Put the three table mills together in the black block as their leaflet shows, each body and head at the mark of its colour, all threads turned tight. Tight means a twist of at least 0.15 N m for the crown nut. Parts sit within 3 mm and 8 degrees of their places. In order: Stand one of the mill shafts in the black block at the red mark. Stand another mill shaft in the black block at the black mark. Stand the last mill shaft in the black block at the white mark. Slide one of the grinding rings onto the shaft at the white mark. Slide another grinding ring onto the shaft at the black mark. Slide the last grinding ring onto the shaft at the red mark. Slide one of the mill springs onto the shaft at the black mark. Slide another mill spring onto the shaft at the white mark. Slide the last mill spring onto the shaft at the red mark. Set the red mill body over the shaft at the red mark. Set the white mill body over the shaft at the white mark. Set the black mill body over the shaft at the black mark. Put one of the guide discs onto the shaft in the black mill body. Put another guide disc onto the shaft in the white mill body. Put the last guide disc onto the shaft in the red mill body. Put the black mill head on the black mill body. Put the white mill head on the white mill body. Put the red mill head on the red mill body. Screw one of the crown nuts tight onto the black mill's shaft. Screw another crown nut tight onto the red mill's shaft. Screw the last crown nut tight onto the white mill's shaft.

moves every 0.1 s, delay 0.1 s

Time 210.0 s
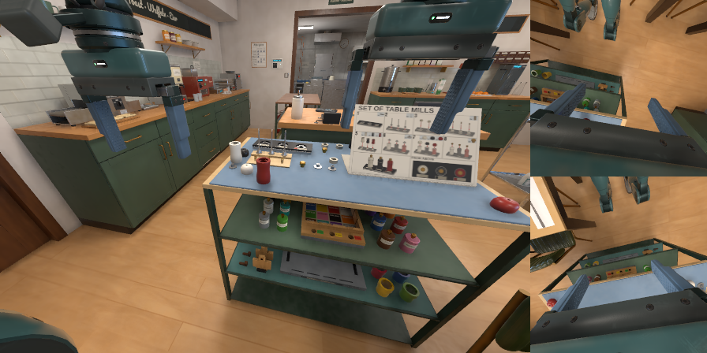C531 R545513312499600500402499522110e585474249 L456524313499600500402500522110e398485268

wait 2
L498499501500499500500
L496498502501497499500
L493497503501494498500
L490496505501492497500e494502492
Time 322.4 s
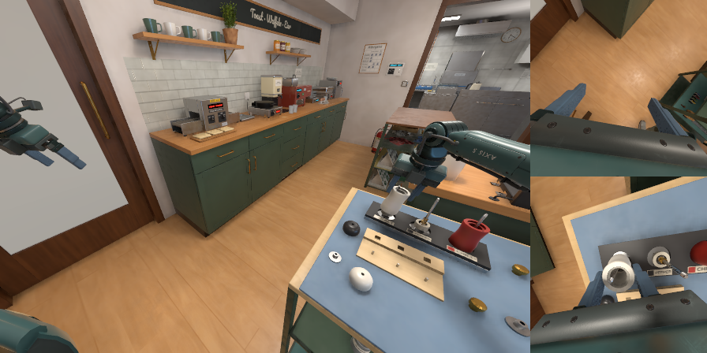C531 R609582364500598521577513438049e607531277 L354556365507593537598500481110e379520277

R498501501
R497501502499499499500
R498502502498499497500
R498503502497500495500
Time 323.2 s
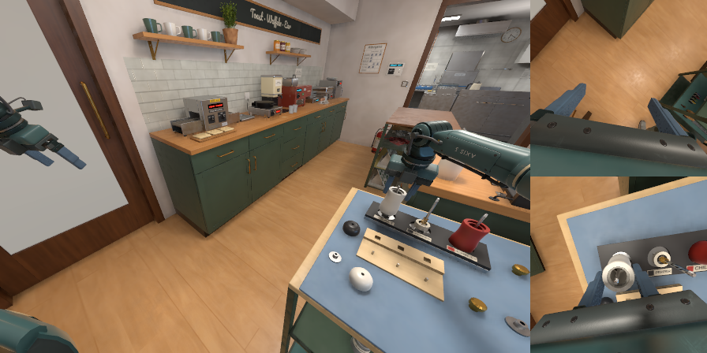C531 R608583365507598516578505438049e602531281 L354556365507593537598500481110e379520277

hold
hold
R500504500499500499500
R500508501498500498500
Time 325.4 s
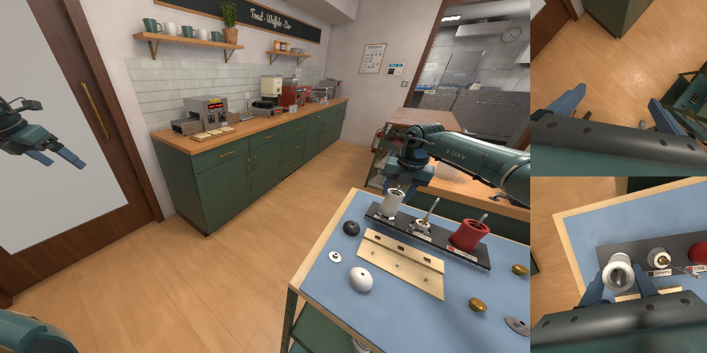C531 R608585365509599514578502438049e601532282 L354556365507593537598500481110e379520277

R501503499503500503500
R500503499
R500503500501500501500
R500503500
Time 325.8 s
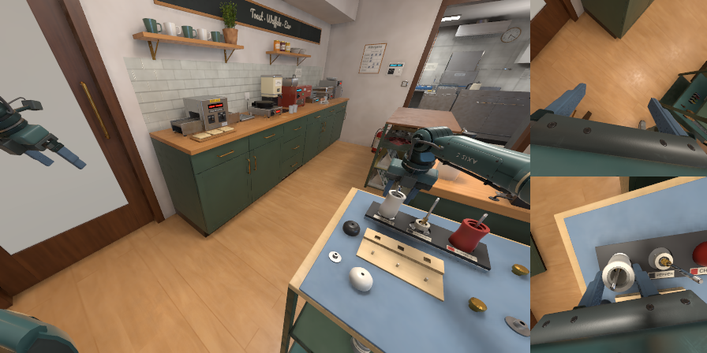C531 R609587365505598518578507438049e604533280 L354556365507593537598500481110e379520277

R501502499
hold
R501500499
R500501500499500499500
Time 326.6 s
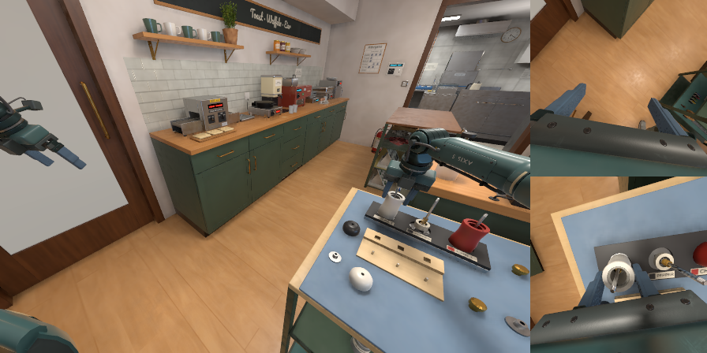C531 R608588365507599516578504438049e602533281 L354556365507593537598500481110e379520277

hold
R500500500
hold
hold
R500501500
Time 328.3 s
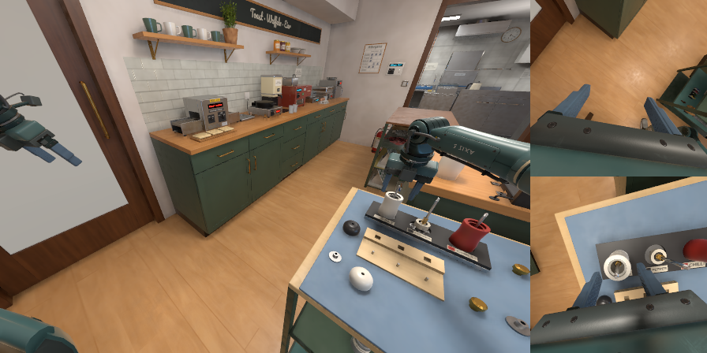C531 R607578363510599514578501438062e602529281 L354553365509593536597500476096e381520279

R495455476499498500500
R496461468499497501500
R496469464499496501500
R498480467
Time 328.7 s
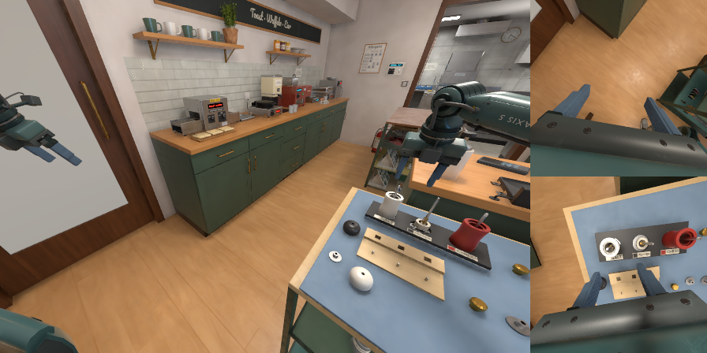C531 R605560352509599514581501441062e609519272 L354553365509593536597500476096e381520280

R498489476500498500500
R499496487
hold
hold
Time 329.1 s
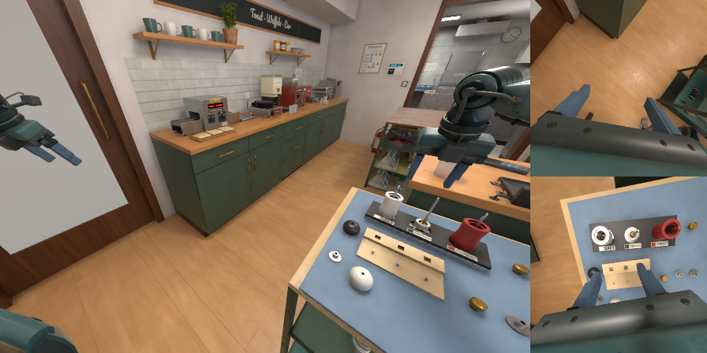C531 R604556343509598515582501443062e616516263 L354553366509593537597500476096e381520280

hold
hold
B499500499
B499499494
B500496485
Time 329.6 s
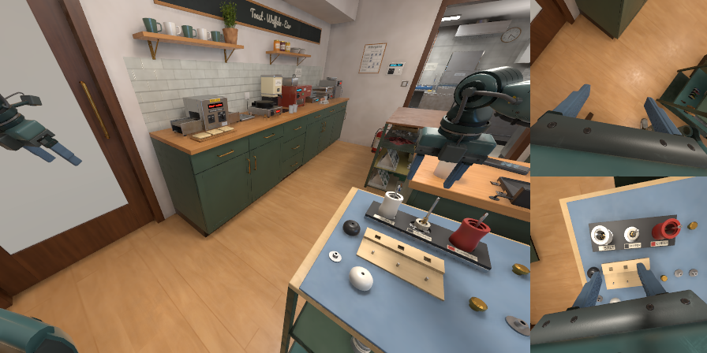C531 R604556343509599515582501443062e616516263 L354553365509593537597500476096e381520279

B500494474
B500491463
B500489453
B500487444
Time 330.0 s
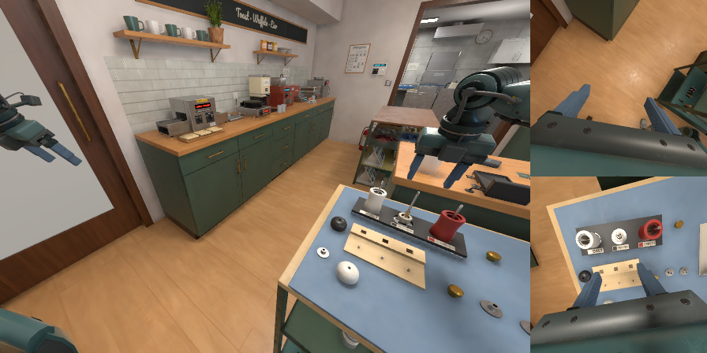C531 R605556343509599514582501443062e616516263 L354553365509593537597500476096e381520279

B500486436
B499484430
B499483425
B499482422
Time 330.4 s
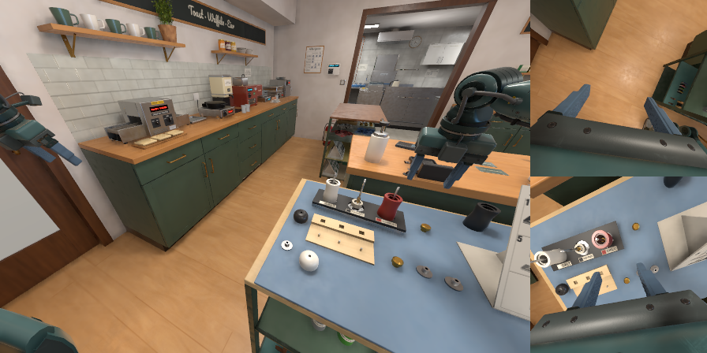C531 R605556343509599515582501443062e616516263 L354553365509593536597500476096e381520279

B499482420
B499482419
B499482420
B499483424
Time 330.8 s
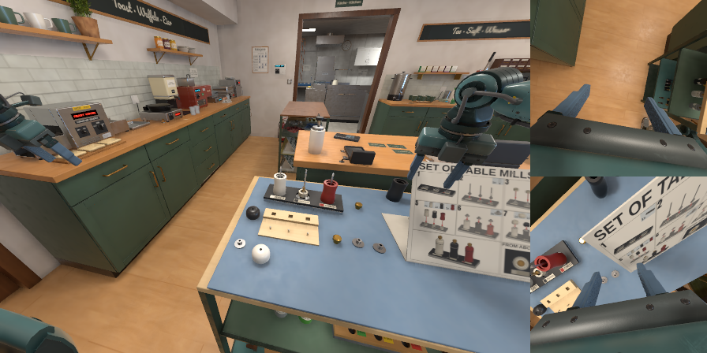C531 R604556343509599515582501443062e616516263 L354553365509593536597500476096e381520280

B499484429
B499485434
B500487441
B500489450
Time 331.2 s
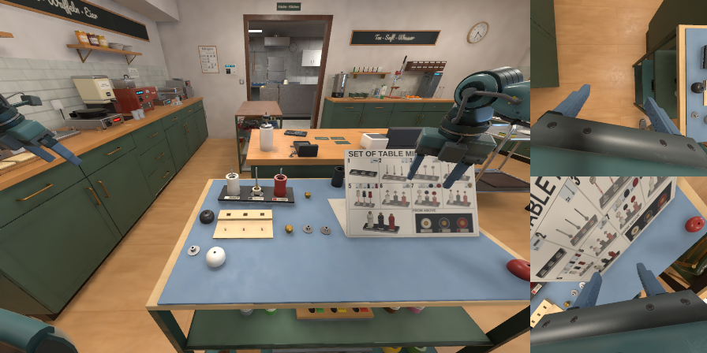C531 R604556343509599515582501443062e616516263 L354553365509593536597500476096e381520280

B500491460
B500493469
B500495480
B500498491
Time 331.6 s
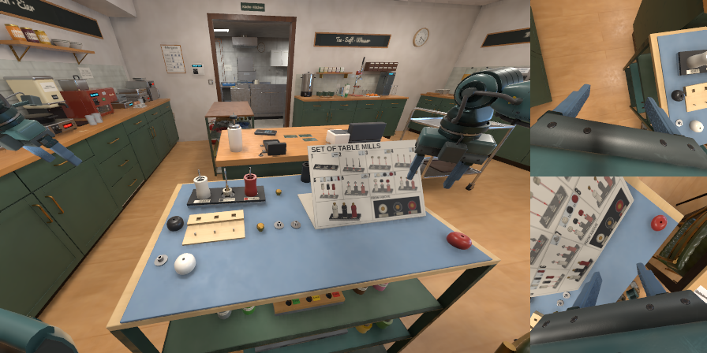C531 R604556344509599515582501443062e616516263 L354553366509593536597500476096e381520280

B501499494
B502498487
B504496475
B506495463
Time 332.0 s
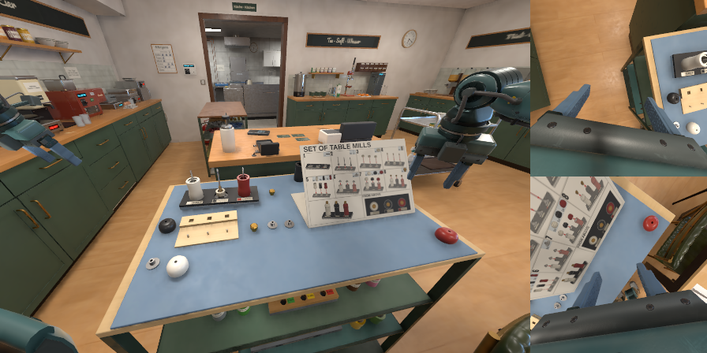C531 R604556344509599515582501443062e617516263 L354553365509593537597500476096e381520280

B508493453
B510492445
B511490437
B511489431
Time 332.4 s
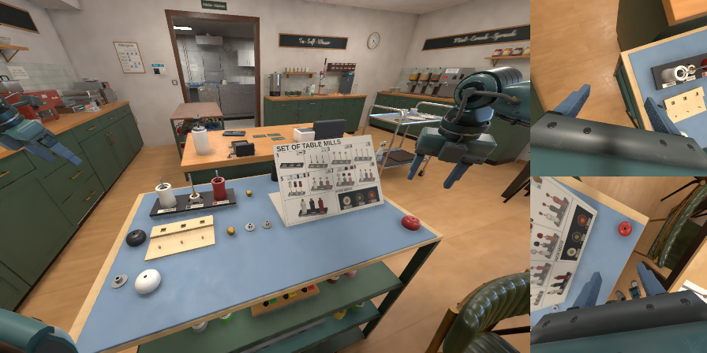C531 R605556343509599515582501443062e616516263 L354553366509593537597500476096e381520280

B512488425
B513488422
B513488419
B513488419
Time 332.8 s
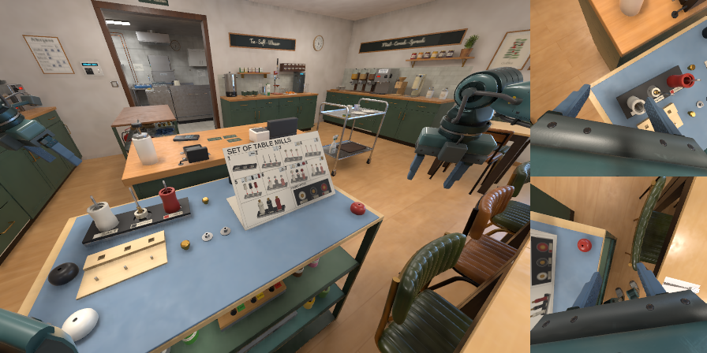C531 R605556343509599515582501443062e616516263 L354553366509593536597500476096e381520280

B513488420
B512488423
B512489427
B511490433
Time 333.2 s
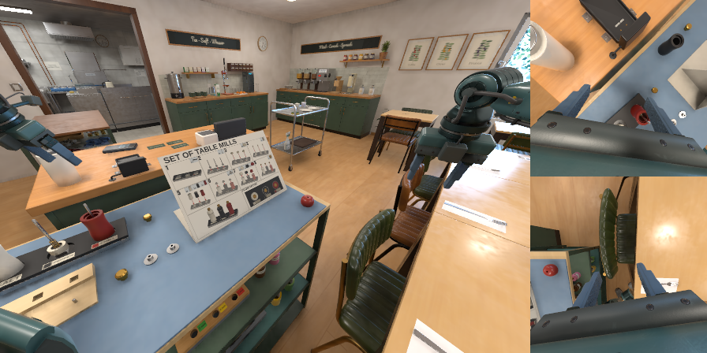C531 R604556343509599515582501443062e616516263 L354553365509593536597500476096e381520279

B510491440
B508492448
B507494457
B506495467
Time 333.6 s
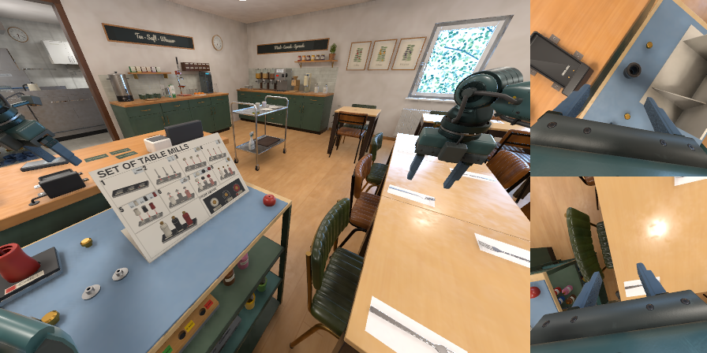C531 R604556343509599515582501443062e616516263 L354553365509593536597500476096e381520280

B504497478
B502499490
hold
hold
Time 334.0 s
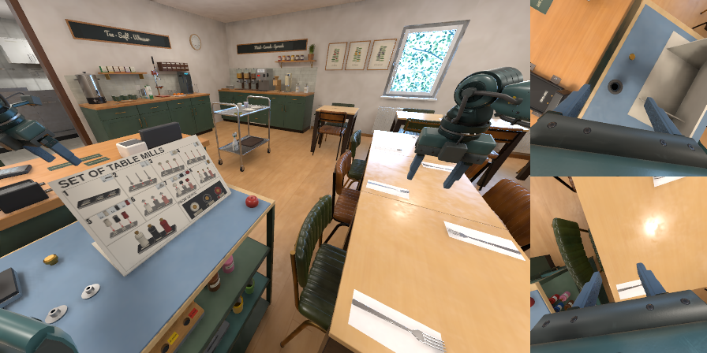C531 R604556343509599515582501443062e616516263 L354553365509593536597500476096e380520279

hold
hold
hold
hold
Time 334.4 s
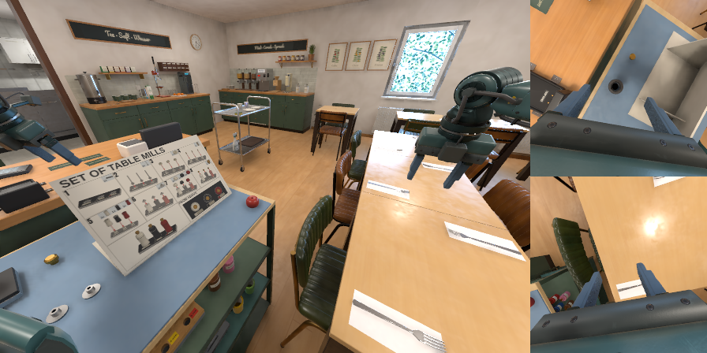C531 R604556343509599515582501443062e616516263 L354553365509593537597500476096e381520280

L500508500500501500496
L501518501500502500487
L501531501500504500500e493520497
L501540502500505500490e493526497
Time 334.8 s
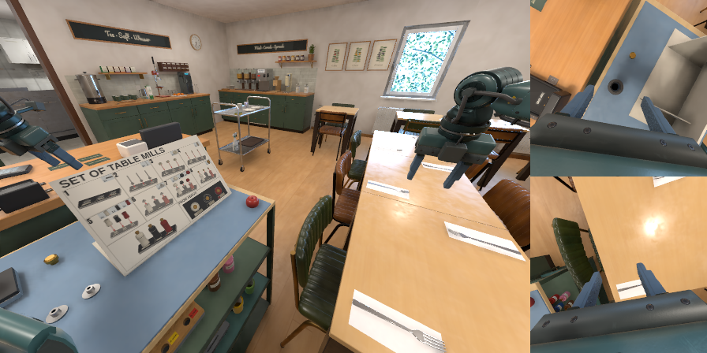C531 R604556344509599515582501443062e616516263 L354558366510593536596500474083e380521279

L501545501500505500500
L501543502500505500495
L501534501500504500500
L501523501500503500500
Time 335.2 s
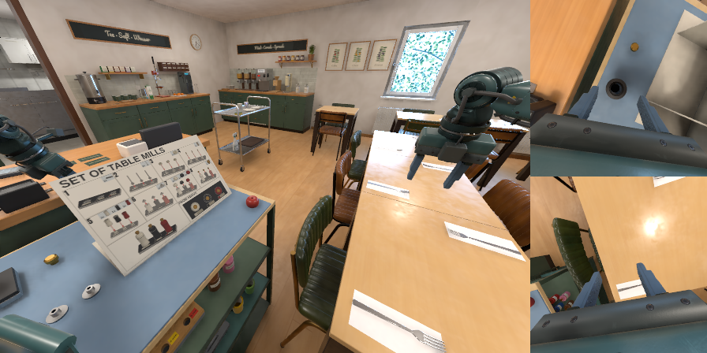C531 R604556344509599515582501443062e616516263 L355576366513593535594500466069e378530278

L501511500
L500503500
L500500500
hold
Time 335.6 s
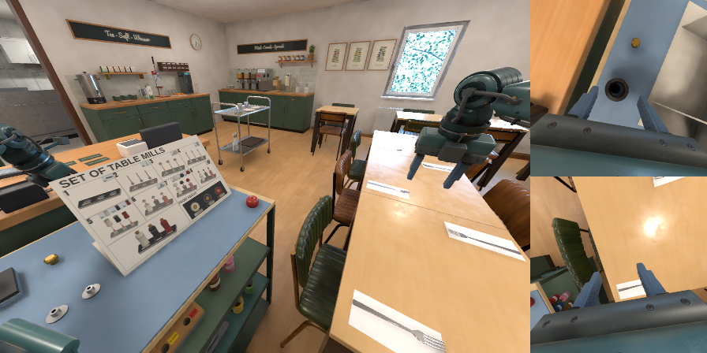C531 R604556343509599515582501443062e616516263 L355581366514593535594500465069e377532278

L500501501
L500508504
L501515508
L501522507
L501524505
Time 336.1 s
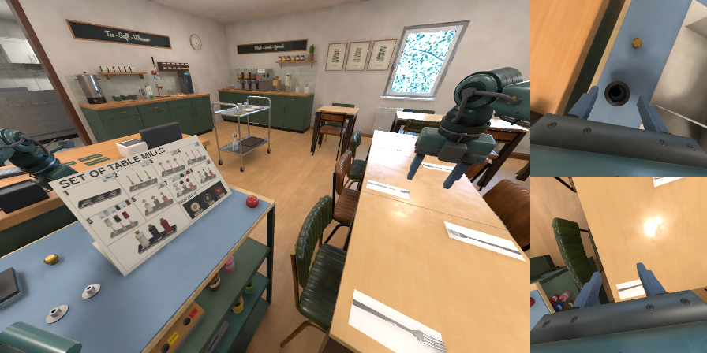C531 R604556343509599515582501443062e616516263 L355585369514593535593500465069e379532280

L500520502
L500513501
L500507500
hold
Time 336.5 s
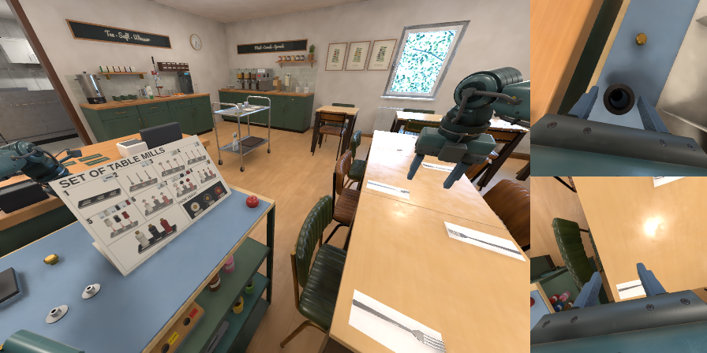C531 R604556343509599515582501443062e616516263 L355593369514593535593500465069e379535282

hold
L499499500500500500460
L499499500500500500460
L500500500500500500460
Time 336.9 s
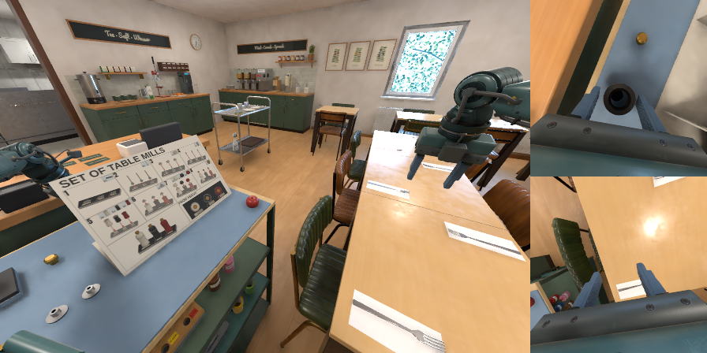C531 R604556343509599515582501443062e616516263 L355593369514593535593500465060e379535282

L500500500500500500460
L500501500500500500490
L500501500500500500490
L500501500500500500490
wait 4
L500491500
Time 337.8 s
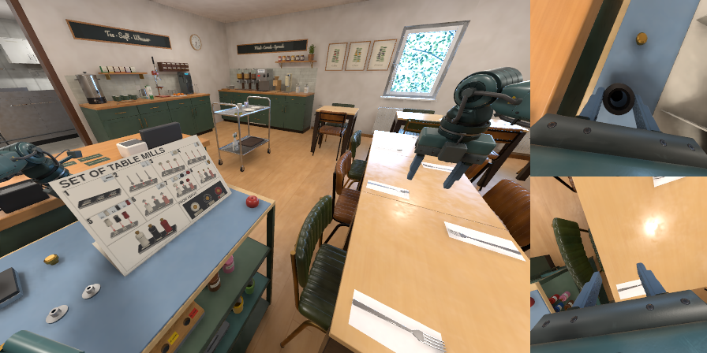C531 R604556344509599515582501443062e616516263 L355593369513593535593500464049e379535282

L500479500
L501463500
L501452499
L500447500
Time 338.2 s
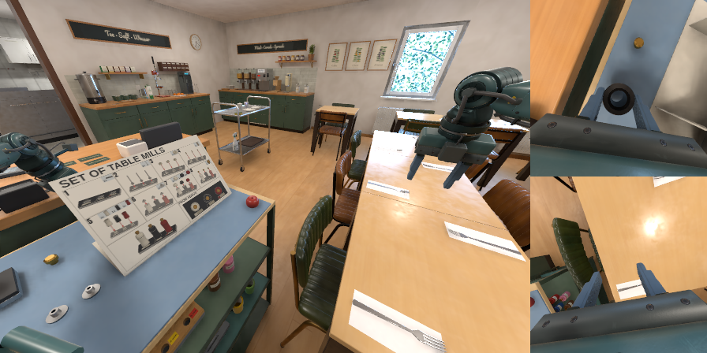C531 R604556343509599515582501443062e616516263 L355585369514593535594500465049e379533282

L500450500
L501460500e508481507
L500472500
L500485500
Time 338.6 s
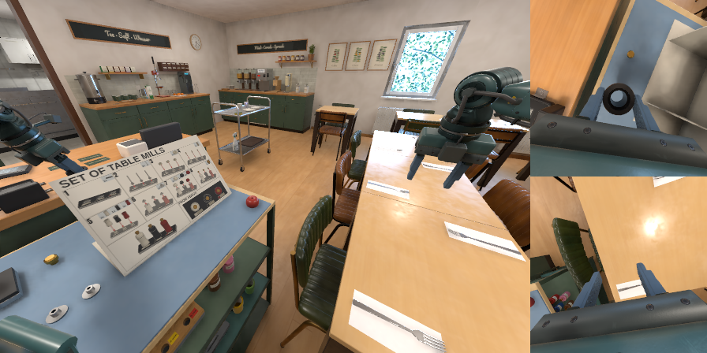C531 R604556343509599515582501443062e616516263 L355564369514593535594500465049e382526284

hold
hold
hold
hold
B500500505
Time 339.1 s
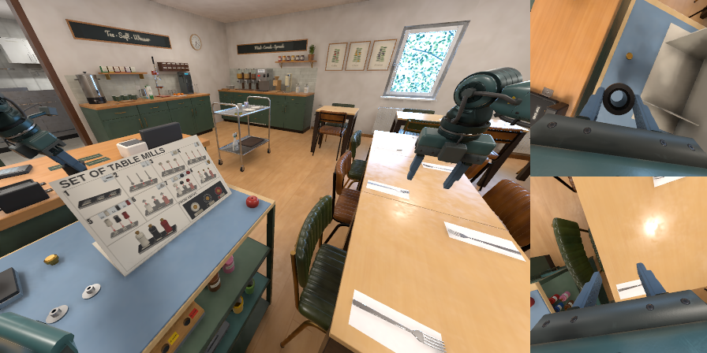C531 R604556343509599515582501443062e616516263 L355561369513593535594500465049e383524285

B500500514
B500500524
L499500500 B500500533
B500500542
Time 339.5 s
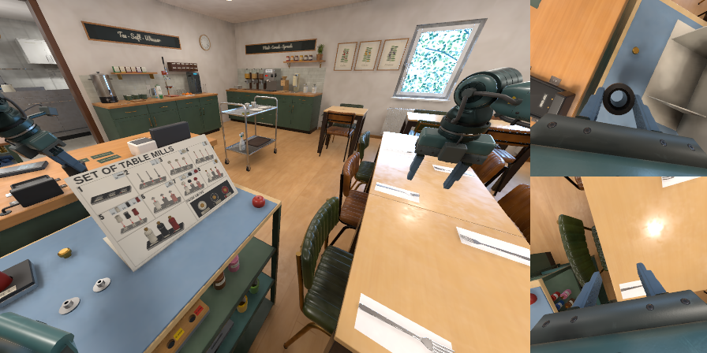C531 R604556343509599515582501443062e617516262 L355561369513593535594500465049e384524286

B500500551
B500500559
B500499565
B499499571
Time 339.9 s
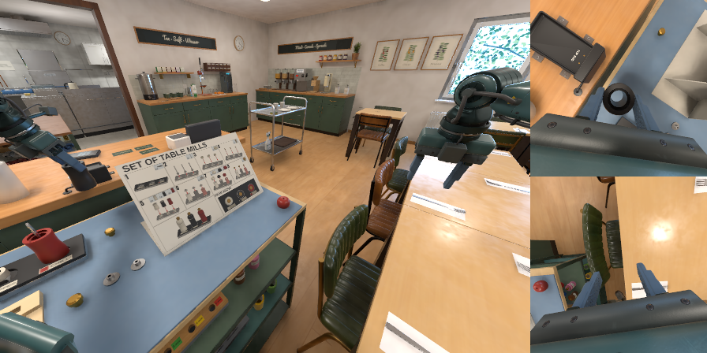C531 R604556343509599514582501443062e617516261 L355561369513593535594500465049e385524288

B499500576
B500500579
B500500581
B500499582
